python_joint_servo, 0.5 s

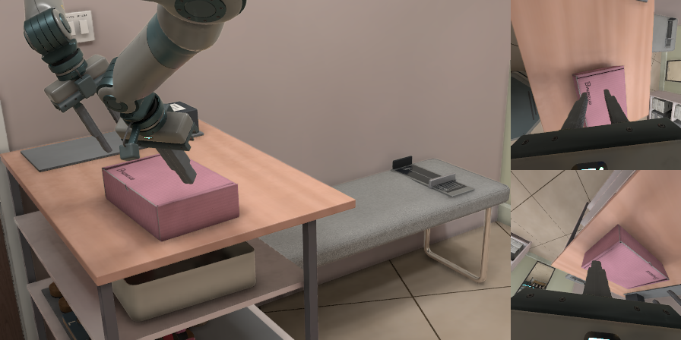R joints 79 21 -126 113 17 -52 89, 555 7 869, 47 36 -81, -64 77 -2, 0. L joints 79 44 -125 132 29 -75 25, 480 232 891, 41 5 -91, 90 13 41, 40. Torso joints 849. Base. Camera 178 -1142 1331, 38 85 -36, 90 -42 -5
right.servo_j([1.373, 0.364, -2.199, 1.970, 0.301, -0.902, 1.556])
right.gripper.move(0.000)
left.servo_j([1.377, 0.767, -2.177, 2.299, 0.498, -1.301, 0.436])
left.gripper.move(0.040)
torso.move(0.849)
base.move(0.000, 0.000, 0.000)

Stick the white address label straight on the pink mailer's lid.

right.servo_j([1.553, 0.263, -2.288, 1.830, 0.801, -0.609, 1.035])
left.servo_j([1.167, 1.138, -2.172, 2.259, -0.146, -1.179, 0.410])
